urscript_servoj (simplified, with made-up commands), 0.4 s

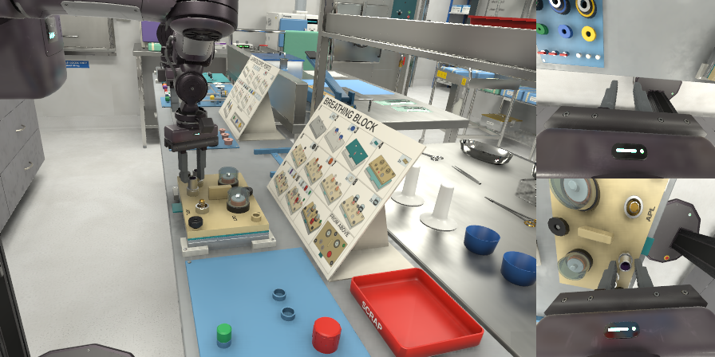R joints 89 10 -109 101 -72 -4 70, 380 14 950, 0 0 -100, -94 -35 0, 31. L joints 120 85 -128 118 -82 -1 -58, 368 388 1021, 0 0 -100, 0 -100 0, 27. Torso joints 835. Base. Camera 297 -837 1321, 27 87 -40, 96 -28 6
right: servoj([1.5583, 0.1744, -1.8947, 1.7571, -1.2514, -0.0750, 1.2200])
right: rq_move(184)
left: servoj([2.1029, 1.4753, -2.2351, 2.0566, -1.4244, -0.0249, -1.0056])
left: rq_move(193)
set_torso([0.835])
set_base([0.000, 0.000, 0.0000])

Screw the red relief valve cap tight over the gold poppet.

right: servoj([1.7628, 0.3612, -2.0095, 1.9023, -1.1643, 0.0483, 0.9652])
left: servoj([2.1050, 1.4717, -2.2334, 2.0577, -1.4276, -0.0221, -1.0013])
set_torso([0.834])
set_base([0.000, 0.000, -0.0002])
